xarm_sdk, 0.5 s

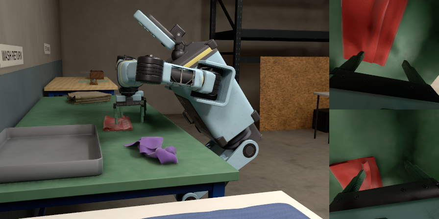R 364 -96 30, -3 0 -100, -100 0 3, 110. L 409 107 39, -3 -1 -100, -100 0 3, 107. Base. Camera 581 1567 339, -22 -96 -17, -97 22 1
right.set_servo_cartesian([364.5, -96.1, 29.8, 178.2, 0.3, -90.2])
right.set_gripper_position(849)
left.set_servo_cartesian([409.0, 106.8, 38.9, 178.2, -0.6, -90.0])
left.set_gripper_position(830)
base.move(0.0, 0.0, 0.0)

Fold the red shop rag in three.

right.set_servo_cartesian([374.5, -95.0, 56.3, 179.6, 6.3, -90.2])
right.set_gripper_position(585)
left.set_servo_cartesian([423.1, 110.3, 60.9, 179.7, -4.2, -90.0])
left.set_gripper_position(583)
